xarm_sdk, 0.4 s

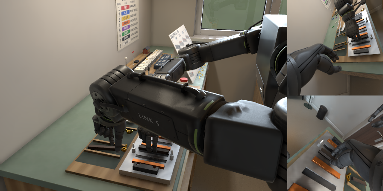R 408 121 46, 0 0 -100, 0 100 0, 8, tips 13 30 104, 20 50 105, 5 51 105, -9 36 47, -19 35 42. L 452 304 173, 0 0 -100, -57 82 0, 19, tips 13 -24 104, 20 -55 105, 6 -55 105, -8 -33 55, -18 -33 50. Base. Camera 248 750 514, 27 -87 -41, -96 -30 0
right.set_servo_cartesian([408.4, 121.0, 46.2, -179.8, -0.2, 180.0])
right.set_gripper_position(81)
right.move_thumb(12.7, 30.1, 104.5)
right.move_index(19.5, 50.2, 105.3)
right.move_middle(5.3, 50.6, 105.0)
right.move_ring(-8.9, 36.0, 46.8)
right.move_little(-18.5, 35.4, 42.5)
left.set_servo_cartesian([452.4, 303.5, 172.8, 179.9, 0.0, -145.1])
left.set_gripper_position(198)
left.move_thumb(12.5, -23.7, 104.4)
left.move_index(19.7, -54.8, 105.4)
left.move_middle(5.7, -55.3, 105.0)
left.move_ring(-7.9, -33.3, 55.1)
left.move_little(-18.2, -33.1, 49.7)
base.move(0.0, 0.0, 0.0)

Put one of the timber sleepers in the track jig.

right.set_servo_cartesian([409.1, 122.2, 43.2, -179.7, -0.7, 180.0])
right.set_gripper_position(0)
right.move_thumb(13.7, 40.7, 100.3)
right.move_index(18.7, 44.9, 103.5)
right.move_middle(5.0, 45.9, 103.1)
right.move_ring(-9.1, 36.2, 46.6)
right.move_little(-18.2, 35.3, 42.5)
left.set_servo_cartesian([452.3, 303.6, 172.8, 179.8, 0.0, -145.1])
left.set_gripper_position(192)
left.move_thumb(12.7, -23.7, 104.4)
left.move_index(19.3, -54.5, 104.7)
left.move_middle(5.7, -55.4, 105.0)
left.move_ring(-8.0, -33.3, 55.2)
left.move_little(-18.1, -33.1, 49.3)
base.move(0.0, 0.1, 0.0)
